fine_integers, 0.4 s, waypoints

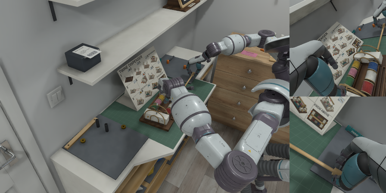R 741 -68 56, 0 -1 -100, 95 32 0, 16, tips 22 39 153, 30 76 154, 6 76 154. L 581 450 215, 23 -11 -97, -86 44 -26, 35, tips 21 -20 153, 21 -96 155, 9 -54 93. Base. Camera -91 1229 1034, 57 -53 -63, -69 -73 -1
74086,-6813,5561,18218,25455,-112,1604,2202,3933,15322,3017,7585,15387,563,7570,15434,58124,44990,21490,-15590,25408,-3222,3482,2092,-1968,15322,2118,-9572,15476,866,-5409,9261,0,0,0

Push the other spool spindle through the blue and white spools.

74155,-6809,5508,18223,25456,-125,141,2404,6133,14622,2970,6254,14906,603,6810,15165,66377,47431,21380,-9454,28857,-3677,3481,2094,-1964,15322,2119,-9604,15475,865,-5416,9279,-8,0,-2
